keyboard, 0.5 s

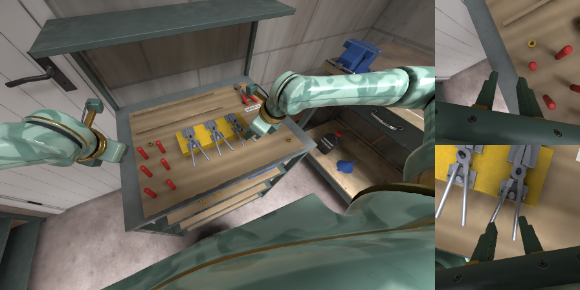R 113 398 318, -23 94 23, 61 -5 79, 34. L -295 361 226, -21 87 46, 93 32 -19, 30. Base. Camera 482, 0 83 56, 100 0 0

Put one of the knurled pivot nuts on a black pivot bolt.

R> d79 f12 w10 k4 q17 l8
